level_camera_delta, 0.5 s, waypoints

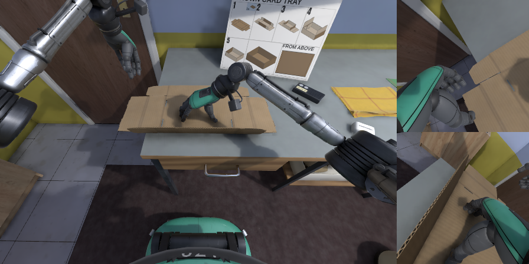R 1 423 348, -4 100 1, -100 -4 4, 96, tips 15 -16 121, 21 106 124, 5 107 125, -13 107 121, -28 104 102. L -234 314 475, 3 91 -41, 7 -42 -91, 54, tips 15 -12 124, 21 -81 125, 4 -82 125, -13 -82 122, -28 -84 110. Base. Head 0 44. Camera 1218, 0 83 56, 100 0 0

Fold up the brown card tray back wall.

R500503463499500499500t499499499i500501500m499500500r500499500l500500501 L500501501500500500501t500500500i500500500m500500500r500500500l500500500 B535500501
